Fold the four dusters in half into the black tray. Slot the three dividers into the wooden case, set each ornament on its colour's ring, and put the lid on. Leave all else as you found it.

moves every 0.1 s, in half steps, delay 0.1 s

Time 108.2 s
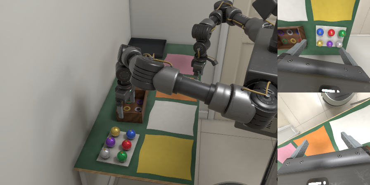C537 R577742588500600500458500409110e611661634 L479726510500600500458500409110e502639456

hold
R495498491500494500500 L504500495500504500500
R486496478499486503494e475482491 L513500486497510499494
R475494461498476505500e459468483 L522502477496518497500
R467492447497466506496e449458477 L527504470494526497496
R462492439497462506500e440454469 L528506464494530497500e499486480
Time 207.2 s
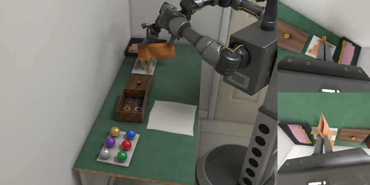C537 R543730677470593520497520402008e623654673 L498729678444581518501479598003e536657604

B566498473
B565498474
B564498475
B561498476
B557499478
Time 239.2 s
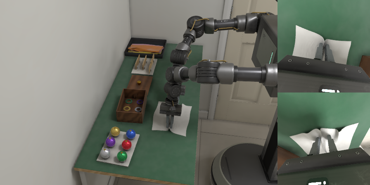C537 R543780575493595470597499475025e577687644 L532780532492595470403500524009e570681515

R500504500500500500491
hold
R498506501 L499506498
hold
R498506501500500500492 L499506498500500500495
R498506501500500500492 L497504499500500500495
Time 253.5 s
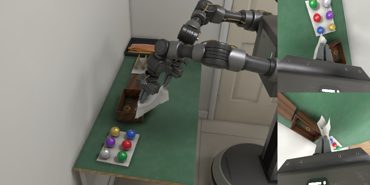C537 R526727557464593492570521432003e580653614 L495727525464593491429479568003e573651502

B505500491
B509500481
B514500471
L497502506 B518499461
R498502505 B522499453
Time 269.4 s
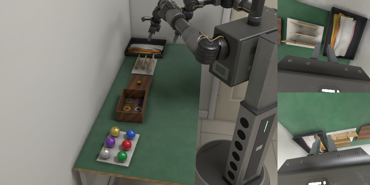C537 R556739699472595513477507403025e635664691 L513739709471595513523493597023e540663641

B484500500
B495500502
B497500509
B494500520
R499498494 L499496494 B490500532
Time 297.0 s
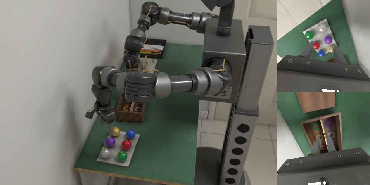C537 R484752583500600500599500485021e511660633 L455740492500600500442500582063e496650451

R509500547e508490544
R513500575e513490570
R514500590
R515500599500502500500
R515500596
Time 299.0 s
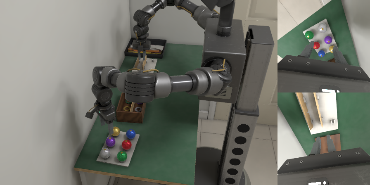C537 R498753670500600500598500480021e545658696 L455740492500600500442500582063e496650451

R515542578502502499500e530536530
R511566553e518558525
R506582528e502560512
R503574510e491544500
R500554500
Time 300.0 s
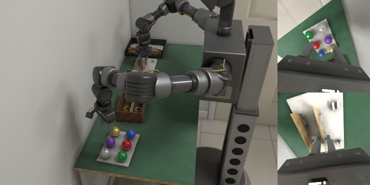C537 R501773684500600500598500479021e550671702 L455740492500600500442500582063e496650451

hold
hold
R502498499500500500487
hold
hold
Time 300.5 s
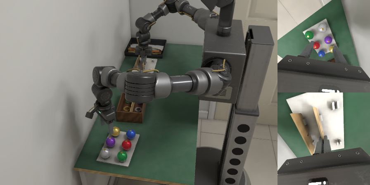C537 R501773684500600500598500479004e550671702 L455740492500600500442500582063e496650451

hold
R500500500
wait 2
R500478500
R500452500
R500426491500494500500
R500416479500490500500
R499424464500484500500
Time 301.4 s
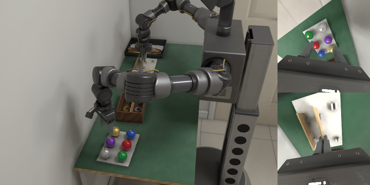C537 R501765683500600500598500480003e551667702 L455740492500600500442500582063e496650451

R499442451500480500500
R498468449500472500500
R494484451500464500500
R492496443500460500500e472486477
R492498430500460500500e462484468
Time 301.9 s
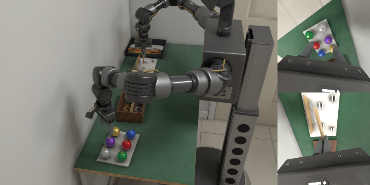C537 R500752673500600501600500501003e550659700 L455740492500600500442500582063e496650451

R491498416500462500500e457486462
R488498406500464500500
R488498402500466500500
R489498404499468498500
R489498404499468498500
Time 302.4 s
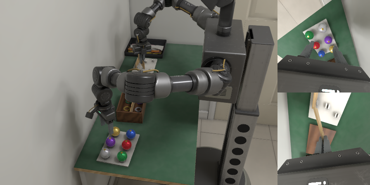C537 R498752652499600501595500532003e538657689 L455740492500600500442500582063e496650451

R489498404500470500500e450490436
R488498402498470501500
R488498402498472501500
R488498402500472500500
R488498402500472500500
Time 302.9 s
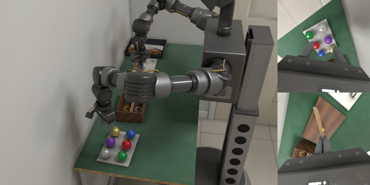C537 R495751628500600500583500556003e526655673 L455740492500600500442500582063e496650451

R488498402500470500500
R488498402498470501500e465496419
R488498402498470501500e469492412
R487498405500470500500
R489498404500468500500
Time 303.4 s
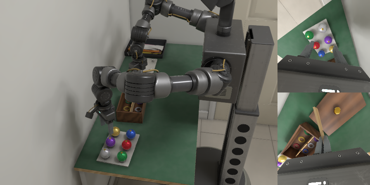C537 R492751604500600500566500575003e516655653 L455740492500600500442500582063e496650451

R489498404500466500500
R489500408499462503500
R489500417499462503500
R492498430500460500500
R493498440500462500500
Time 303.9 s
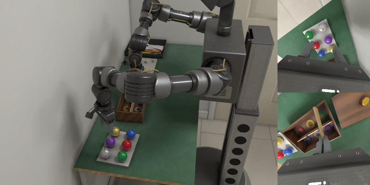C537 R489751581499600500541500591003e511655632 L455740492500600500442500582063e496650451

R493502440500468500500
R491506437498476501500
R492512443500484500500
R494518460500490500500
R496514480
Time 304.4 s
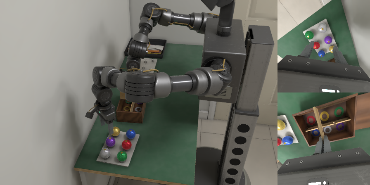C537 R487752565499600500517500599003e511656616 L455740492500600500442500582063e496650451

hold
hold
hold
hold
R502502499
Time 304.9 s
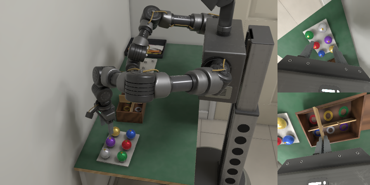C537 R486754563499600500515500599003e511658613 L455740492500600500442500582063e496650451

R503506501
R501510502
R501512502
R500512500
R500512500
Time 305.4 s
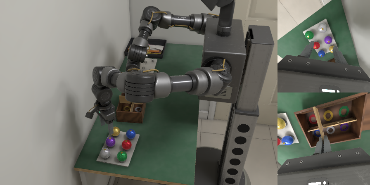C537 R486755563499600500515500599003e511659613 L455740492500600500442500582063e496650451

R500510500
R501510502
R501512502
R501512502
R500512500
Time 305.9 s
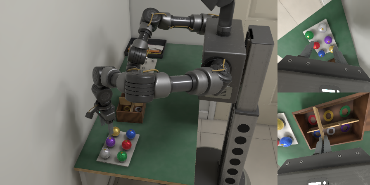C537 R486758563499600500515500599003e510661613 L455740492500600500442500582063e496650451

R500512500
R500512500
R500512500e501502493
R500512500
R500510500
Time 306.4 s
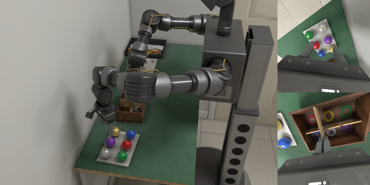C537 R486761563500600500515500599003e510663612 L455740492500600500442500582063e496650451

R501510502
R501512502
R500512500
R500512500
R502512499
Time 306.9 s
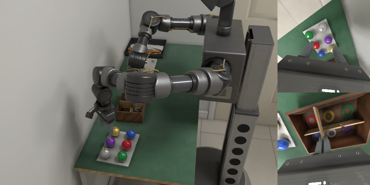C537 R486764563499600500515500599003e510665612 L455740492500600500442500582063e496650451

R502512499
R500512500
R500510500
R500510500
R500512500
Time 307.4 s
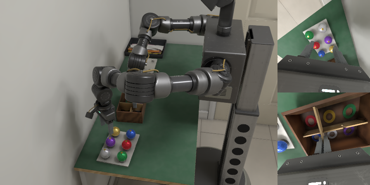C537 R486767563499600500515500599003e510667611 L455740492500600500442500582063e496650451

R500512500
R500512500
R500512500
R501512502
R501510502e498518505
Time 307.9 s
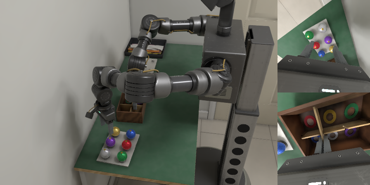C537 R486770563499600500515500599003e510669611 L455740492500600500442500582063e496650451

R500510500e497520504
R500512500e497522504
R500512500
R503512501
R500500500 L500500500
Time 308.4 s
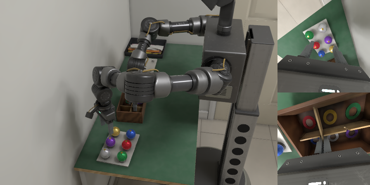C537 R486773563499600500515500599003e509673611 L455740492500600500442500582063e496650451

hold
hold
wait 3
R500500500500500500515
R502500499
hold
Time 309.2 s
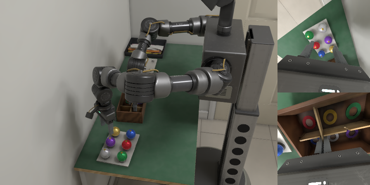C537 R486773563499600500515500599003e509673611 L455740492500600500442500582063e496650451

hold
hold
hold
hold
R498476501
R499450503501500502503
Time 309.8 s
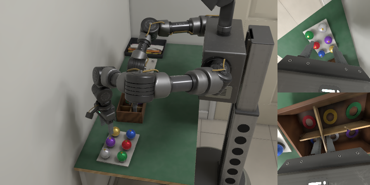C537 R486773563499600500515500599018e509673611 L455740492500600500442500582063e496650451

R499422512501504502500
R502412521500512500500
R500426534500520500500
R501450545499526498500
R500476550499532498500
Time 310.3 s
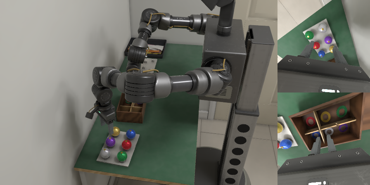C537 R486756567499600500524500597021e510661620 L455740492500600500442500582063e496650451

R500492555500536500500
R500500564502540499500
R501500577500540500500
R499500591500538500500e509500584
R500500602500538500500e514496590
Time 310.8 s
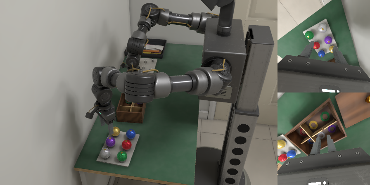C537 R486754581499600500551500586021e510661632 L455740492500600500442500582063e496650451

R498500606500536500500e519496590
R500500605500534500500
R500500602500530500500
R501500604500530500500
R500500605500530500500
